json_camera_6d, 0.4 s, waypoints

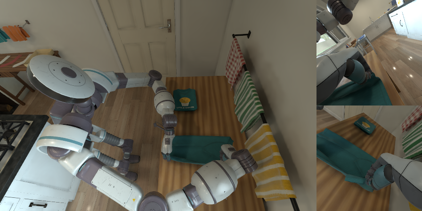R 394 330 916, 9 73 68, 10 -68 72, 0, tips 23 53 151, 31 68 155, 6 62 153. L 59 344 1034, 10 78 62, 12 -63 77, 0, tips 19 -59 149, 25 -70 154, 5 -66 153. Base. Camera 1886, -12 -58 -81
{"right": {"position": [0.394, 0.330, 0.916], "rotation": [-0.990, -0.004, 0.138, 0.104, -0.681, 0.725], "gripper": 0.000, "thumb": [0.023, 0.053, 0.151], "index": [0.031, 0.068, 0.155], "middle": [0.006, 0.062, 0.153]}, "left": {"position": [0.059, 0.344, 1.034], "rotation": [-0.988, 0.000, 0.153, 0.119, -0.630, 0.767], "gripper": 0.000, "thumb": [0.019, -0.059, 0.149], "index": [0.025, -0.070, 0.154], "middle": [0.005, -0.066, 0.153]}, "base": [0.000, 0.000, 0.000]}

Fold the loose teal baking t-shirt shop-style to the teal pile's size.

{"right": {"position": [0.397, 0.292, 0.936], "rotation": [-0.991, 0.002, 0.133, 0.103, -0.620, 0.778], "gripper": 0.000, "thumb": [0.026, 0.083, 0.137], "index": [0.029, 0.044, 0.144], "middle": [0.007, 0.054, 0.149]}, "left": {"position": [0.059, 0.334, 1.041], "rotation": [-0.989, -0.004, 0.147, 0.125, -0.552, 0.825], "gripper": 0.000, "thumb": [0.025, -0.081, 0.138], "index": [0.029, -0.047, 0.144], "middle": [0.006, -0.058, 0.149]}, "base": [0.000, 0.000, 0.000]}
